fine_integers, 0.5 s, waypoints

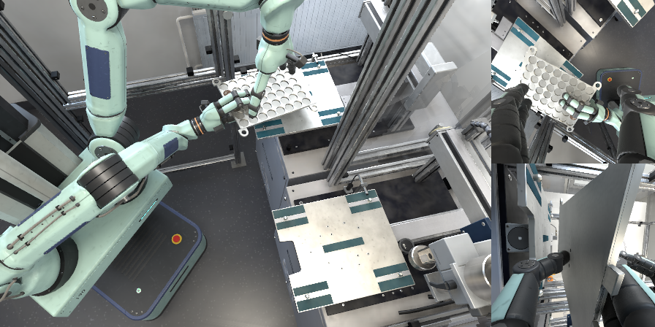R 304 585 69, 54 83 16, -8 -14 99, 0, tips 0 -16 177, 15 4 175, -15 3 175. L 390 552 222, 0 0 -100, 0 -100 0, 152, tips 0 92 177, 15 -91 178, -15 -91 178. Camera 651 44 913, -25 36 -90, 84 54 -2
30377,58522,6885,5159,17257,20291,0,0,-1592,17705,1517,422,17493,-1517,305,17546,38984,55162,22241,-31406,15,-24,15230,0,9203,17656,1517,-9062,17800,-1517,-9062,17800

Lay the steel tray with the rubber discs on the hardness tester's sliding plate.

30606,58517,7224,5063,17059,20358,0,0,1083,16417,1517,-1255,16559,-1517,-1637,16424,39009,55382,21973,-31416,-3,-10,15230,0,9205,17655,1517,-9066,17798,-1517,-9066,17798
